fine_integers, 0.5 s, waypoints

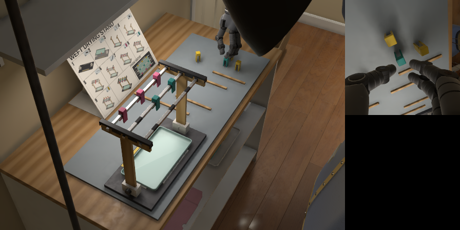R 687 -659 89, -6 30 -95, -83 51 21, 25, tips 0 -25 177, 15 23 178, -15 23 178. Base. Camera 248 908 1318, 29 -64 -71, -91 -41 0
68735,-65850,8879,-14386,26430,4536,2547,0,-2480,17672,1517,2320,17838,-1517,2313,17773,0,0,0

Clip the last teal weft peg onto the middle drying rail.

68543,-65877,6081,-14095,26637,4430,2576,0,-2427,17666,1517,2311,17843,-1517,2323,17767,1,6,0
